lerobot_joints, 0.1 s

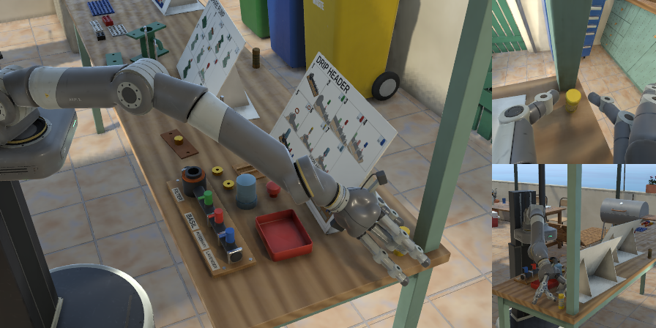R joints 23 70 -7 46 62 29 4, 961 -330 66, 82 -2 -57, 0 -100 5, 52, tips 0 -39 176, 30 123 159, 0 37 178, -30 125 156. Torso joints 781. Base. Camera 584 -1206 942, 3 80 -60, 100 -5 -1
{"j1.pos": 22.7, "j2.pos": 70.3, "j3.pos": -7.4, "j4.pos": 45.8, "j5.pos": 62.2, "j6.pos": 28.8, "j7.pos": 3.8, "grip.pos": 34, "thumb_x.pos": 0.0, "thumb_y.pos": -39.0, "thumb_z.pos": 175.7, "index_x.pos": 30.3, "index_y.pos": 122.9, "index_z.pos": 158.7, "middle_x.pos": 0.0, "middle_y.pos": 36.6, "middle_z.pos": 178.1, "ring_x.pos": -30.3, "ring_y.pos": 125.1, "ring_z.pos": 156.4, "t1.pos": 780.7, "forward.pos": 0.0, "left.pos": 0.0, "turn_left.pos": 0.0}

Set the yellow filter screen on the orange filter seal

{"j1.pos": 22.7, "j2.pos": 70.2, "j3.pos": -7.4, "j4.pos": 45.9, "j5.pos": 62.2, "j6.pos": 28.8, "j7.pos": 3.7, "grip.pos": 28, "thumb_x.pos": 0.0, "thumb_y.pos": -31.0, "thumb_z.pos": 175.7, "index_x.pos": 30.3, "index_y.pos": 125.1, "index_z.pos": 157.2, "middle_x.pos": 0.0, "middle_y.pos": 27.6, "middle_z.pos": 178.1, "ring_x.pos": -30.3, "ring_y.pos": 125.2, "ring_z.pos": 156.3, "t1.pos": 780.7, "forward.pos": 0.0, "left.pos": 0.0, "turn_left.pos": 0.0}
